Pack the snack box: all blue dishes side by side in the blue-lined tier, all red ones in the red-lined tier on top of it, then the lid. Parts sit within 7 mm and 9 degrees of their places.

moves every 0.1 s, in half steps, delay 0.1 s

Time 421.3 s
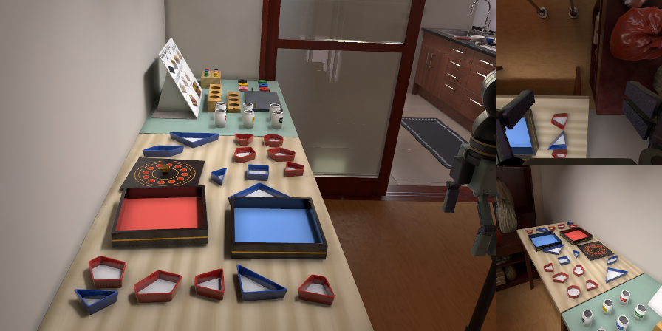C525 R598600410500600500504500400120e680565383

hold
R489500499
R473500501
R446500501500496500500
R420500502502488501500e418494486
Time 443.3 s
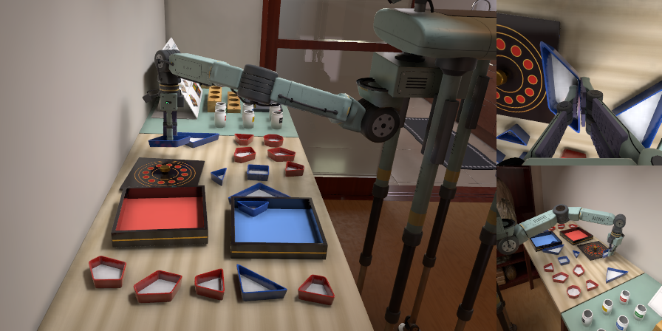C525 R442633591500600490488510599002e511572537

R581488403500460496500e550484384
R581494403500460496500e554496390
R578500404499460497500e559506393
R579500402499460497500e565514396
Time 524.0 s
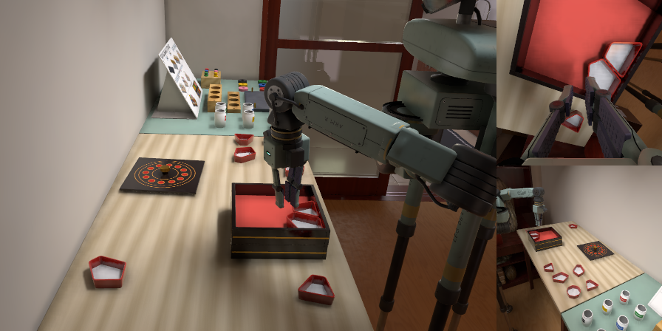C525 R523616463507600504590491544018e589573407

R388500474495472506500
R388500474494470508500
R386502475494470508500
R386502475494470508500
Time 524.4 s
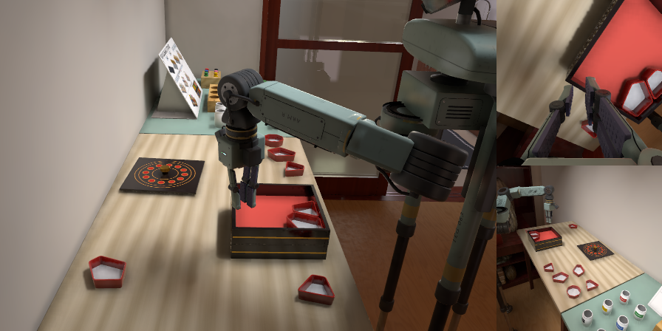C525 R495615457503600503578496563018e570569413

R384502474494470508500
R385502472493470506500
R385506472493470506500
R385510472492470507500
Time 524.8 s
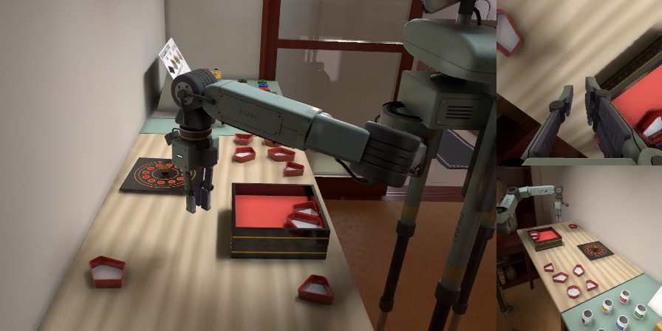C525 R471615452500600499562501578018e552568421

R385516472492470507500
R388522474491470505500
R394536477491470505500
R402552478491474505500
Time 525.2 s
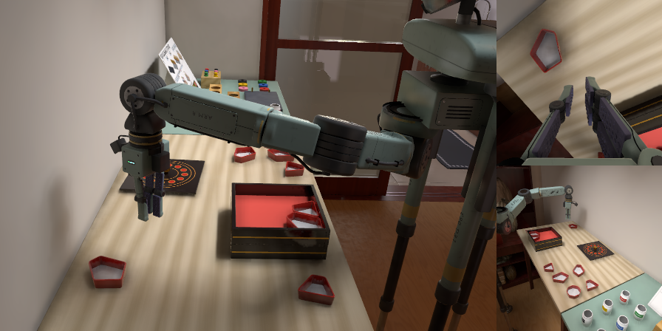C525 R450618447498600495546505589018e538570431

R425570480493482506500
R451580488496488505500
R475572493
R490552498
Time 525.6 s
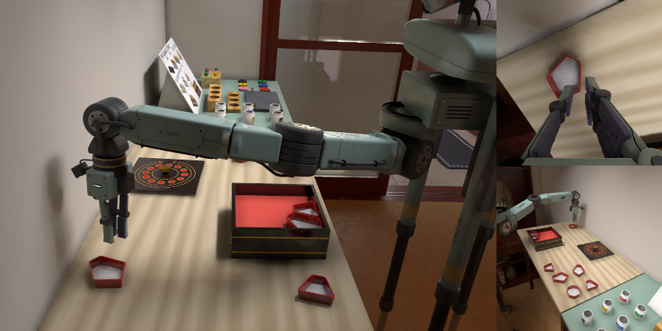C525 R433634443498600491531509595018e524581444

R499528497
hold
hold
hold
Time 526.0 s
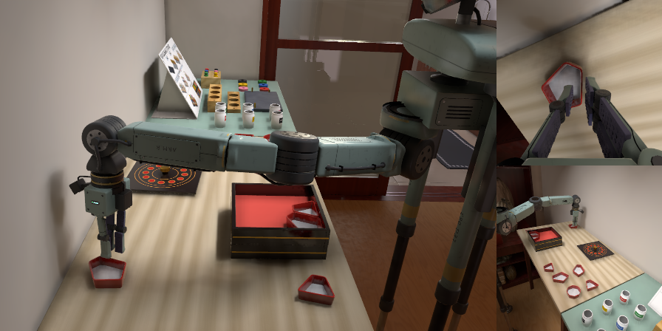C525 R432639443497600491531510594018e525583443

R499510502
R499518502
R499526502500502500500
R499528502
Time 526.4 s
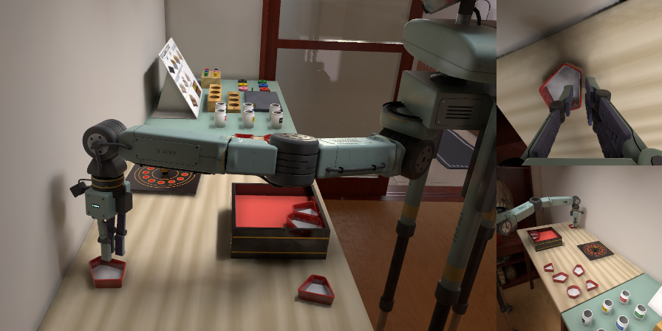C525 R432642443497600491532510594018e525584442

R500526500
R500520500
R500512500
hold
